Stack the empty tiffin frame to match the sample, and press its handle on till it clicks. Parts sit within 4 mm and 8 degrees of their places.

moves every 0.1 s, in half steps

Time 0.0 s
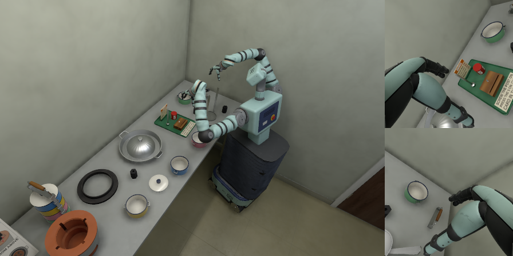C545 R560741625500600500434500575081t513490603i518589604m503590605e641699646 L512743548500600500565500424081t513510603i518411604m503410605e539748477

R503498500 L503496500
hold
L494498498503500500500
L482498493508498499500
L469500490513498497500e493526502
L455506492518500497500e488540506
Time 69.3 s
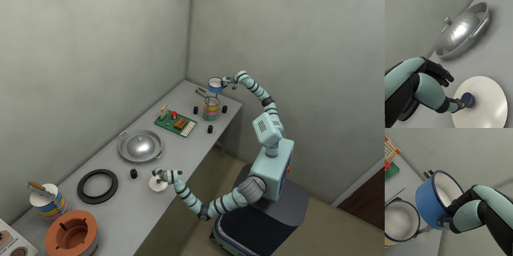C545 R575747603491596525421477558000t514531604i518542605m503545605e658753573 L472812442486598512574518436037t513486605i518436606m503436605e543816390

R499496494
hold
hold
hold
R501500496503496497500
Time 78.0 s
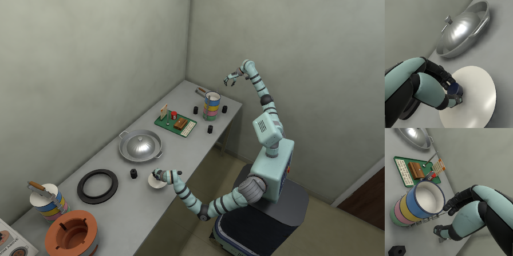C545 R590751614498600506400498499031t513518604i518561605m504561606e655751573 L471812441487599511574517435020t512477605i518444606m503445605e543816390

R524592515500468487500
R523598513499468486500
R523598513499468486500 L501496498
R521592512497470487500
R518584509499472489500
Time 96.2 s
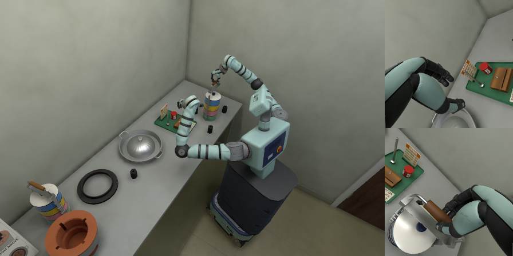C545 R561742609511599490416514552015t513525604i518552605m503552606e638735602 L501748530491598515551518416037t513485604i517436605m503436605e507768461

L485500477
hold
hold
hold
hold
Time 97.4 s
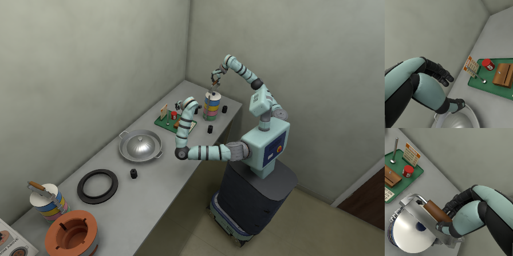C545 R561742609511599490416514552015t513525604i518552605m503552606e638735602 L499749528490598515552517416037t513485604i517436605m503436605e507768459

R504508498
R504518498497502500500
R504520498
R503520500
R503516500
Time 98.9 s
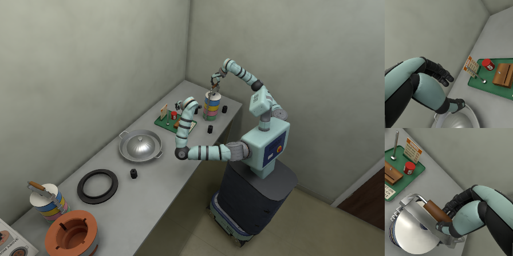C545 R562749610511599489416515553015t513525604i518552605m503552605e641740604 L499749528490598515552517416037t513485604i517436605m503436605e507768459

hold
R504502498
R504506498
R503508500
R503508500t500511497i499493498m501497499
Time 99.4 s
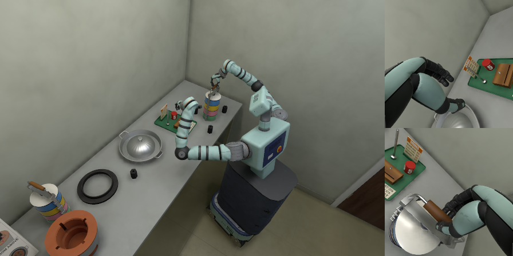C545 R562751610511599489416515553015t513525604i518552605m503552605e641741605 L499749528490598515552517416037t513485604i517436605m503436605e507768459

R503504500t500504499i500498499m500499499
R504500498t500499500i500501500m500501500
Rt500499500i500501500
R503500500t500498500i500502500m500502500
Rt500498500i500502500m500503500
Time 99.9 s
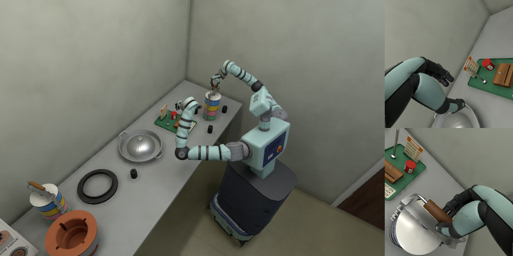C545 R562752610511599489416515553019t513522604i518554605m503554605e641742605 L499749528491598515552517416037t513485604i517436605m503436605e507768459

R503500500t500494500i500506500m500507500
R504510498502500501500t500489500i500511500m500512500
R505524497505500507500t500491500i500511500
R507530498511500514500
R508528496516500521500t500498500
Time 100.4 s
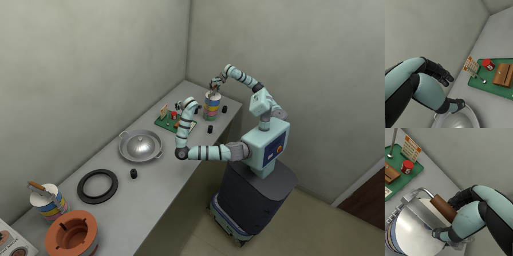C545 R562758610503600495416505553041t513512604i518566606m503566605e645747607 L499749528491598515552517416037t513485604i517436605m503436605e507768459

R509526495520500524500
R509526495518500522500
R508524493513500519500
R505520497510500513500e515542504
R503520497505500507500
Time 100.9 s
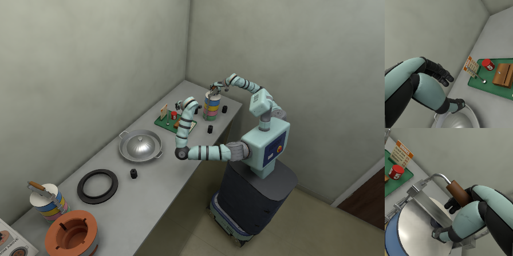C545 R563765609486599509417483553042t513512605i518567606m503566605e653758610 L499749528490598515552518416037t513485604i517436605m503436605e507768459

R503522497
R503522500
R503528500
R502528501i500499500
hold
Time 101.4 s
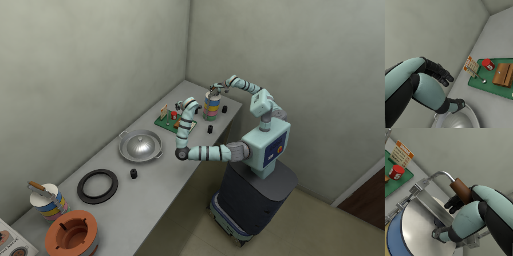C545 R563767608485598509417482553042t513512605i518567605m503566605e653761610 L499749527490598515552518416037t513485604i517436605m503436605e507769459

hold
hold
R502512501
R502494501t500503500m500497500
R500478503496500492500t500505500m500495500
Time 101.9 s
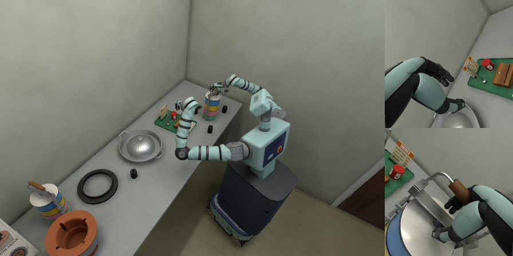C545 R562766609487599508417484553040t513513605i518566606m503565605e653760610 L499749528491598515552517416037t513485604i517436605m503436605e507769459

R499462504489500486500t500505500i500500499m500495500
R499458502484500479500t500505500i500501500m500496500
R500464500483500476500t500502500i500497500m500499500
R499466502482500478500t500506499i500494500m500498499
R498470506484500482500t500504500i500495500m500496500
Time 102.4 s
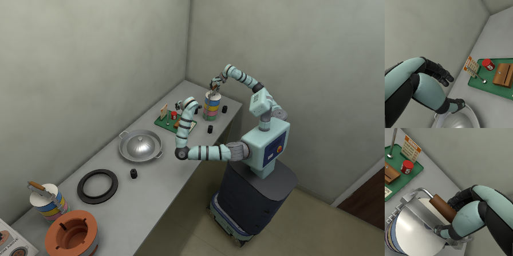C545 R562756610507599492416510553029t513519604i518563605m503560605e645747607 L499748527490598515552518416037t513485604i517436605m503436605e507768459

R499470502490500487500t500504500i500495500m500495500
R503468500t500503500i500495500m500496500
R504478498t500504500i500495500m500495500
Rt500499500i500495500m500495500
Ri500495500m500495500
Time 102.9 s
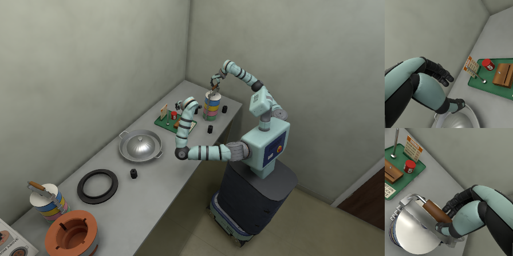C545 R562752610511599489417515553020t513522604i518556605m503553606e641741605 L499748527490598515552518416037t513485604i517436605m503436605e507768459

Ri500495500m500499500
Ri500495500
Ri500495500m500501500
Rt500503500i500499500m500498500
R504496498t500508498i500496498m500497499
R504492498t501513497i500493497m500495498
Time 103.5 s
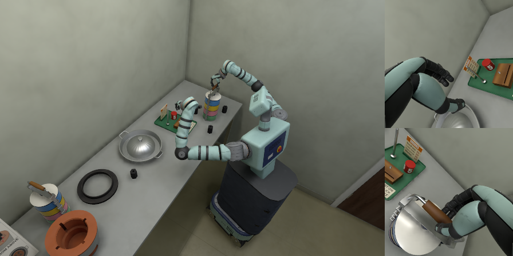C545 R562752610511599489417515553017t513523604i518552606m503552606e641741605 L499749528490598515552518416037t513485604i517436605m503436605e507768459

R503490500t501513497i499491497m500495498
R503490500i499490497m501494498 L504496498
R504492498t501512497
Rt501512497m501494498
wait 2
R504500498
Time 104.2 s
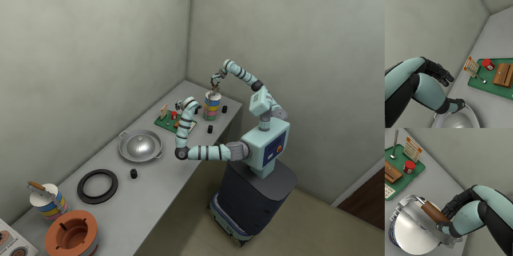C545 R562751610511599489417515553013t513525604i517551605m504551605e641741605 L499749528490598515552517416037t513485604i517436605m503436605e507768459

R504504498t501509497i500493498m500496498
R504506498t500503499i500498499m500498499
Rt500499500i500501500m500501500
Rt500499500m500502500
R503502500t500498500i500502500m500502500
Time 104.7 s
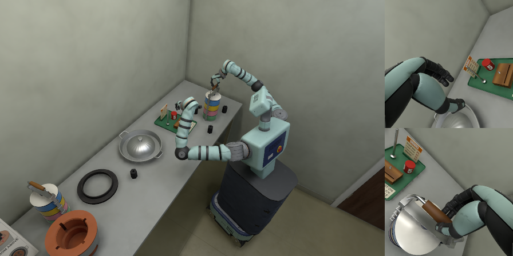C545 R562752610511599489417515553018t513523604i518553605m504553605e641741605 L499749528491598515552517416037t513485604i517436605m503436605e507768459

R503484500t500498500i500502500m500502500
R504464498t500495500i500507500m500507500
R515448497t500490500i500512500m500512500
R532440495t500492500
R558452495
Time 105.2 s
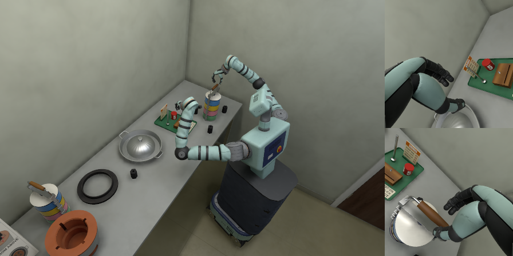C545 R566741609511599489417515553038t512514604i518564605m504564605e642735604 L499749527491598515552518416037t513485604i517436605m503436605e507768459

R581470496
R587482498
R578486496e558502514
R558490495
R538492497
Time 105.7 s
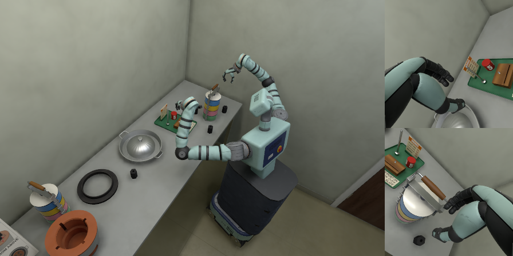C545 R585737608510599490416514553040t512513604i518565605m504565605e659733607 L499748528490598515552518416037t513485604i517436605m503436605e507768459

R520494498
hold
hold
hold
hold
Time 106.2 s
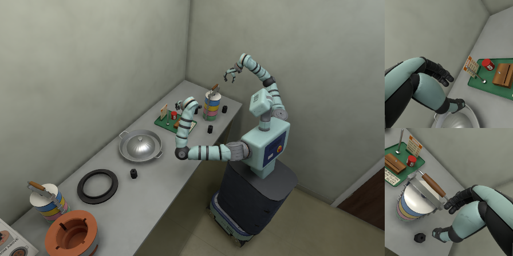C545 R586737608511599489417515553040t512513604i518565605m504565605e662732608 L499749528490598515552517416037t513485604i517436605m503436605e507768459

hold
hold
hold
hold
hold
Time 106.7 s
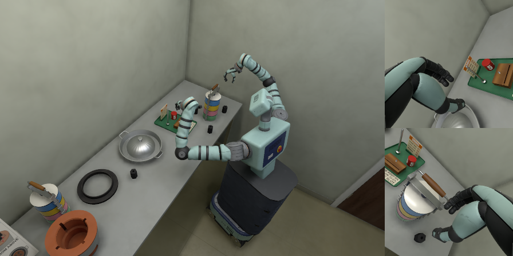C545 R586737608511599489417515553040t512513604i518565605m504565605e662732608 L499749528490598515552517416037t513485604i517436605m503436605e507768459

done
